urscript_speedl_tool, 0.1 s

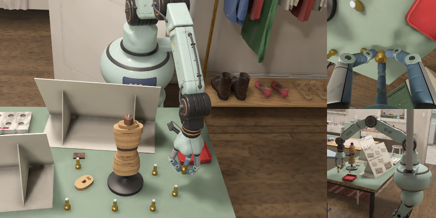R 156 914 948, 0 100 0, 98 0 19, 19, tips 0 -19 146, 15 8 146, -14 9 146. Base. Camera 991, 5 58 81, 100 -9 0

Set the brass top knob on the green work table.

speedl(in_tool([-0.007, -0.005, 0.110, 0.10, -0.02, 0.33]), a=5)
rq_move(247)
set_thumb([0.000, 0.000, 0.000])
set_index([0.000, 0.000, 0.000])
set_middle([0.000, 0.000, 0.000])
set_base([0.000, 0.000, 0.00])
